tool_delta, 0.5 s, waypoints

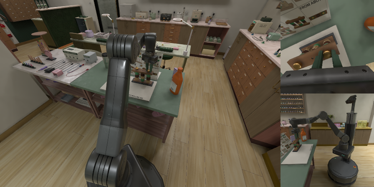R 68 444 747, 0 100 0, 78 0 -63, 24. Base. Head -32 43. Camera 594, 0 68 73, 100 0 0

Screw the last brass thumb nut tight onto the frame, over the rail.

R500500500500500626494 B500500500 E501500
